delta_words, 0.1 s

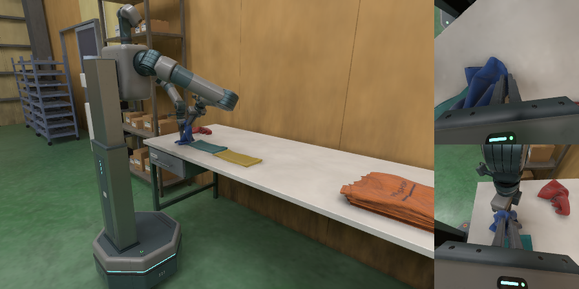R -205 402 1803, -46 74 49, 80 11 59, 9. L -271 541 1877, 0 100 0, -33 0 94, 9. Base. Camera 1356, 0 30 96, 100 1 0

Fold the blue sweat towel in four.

R left 1 tipaway 0 close 4 L right 1 down 2 near 3 tipaway 0 close 1 B500500500
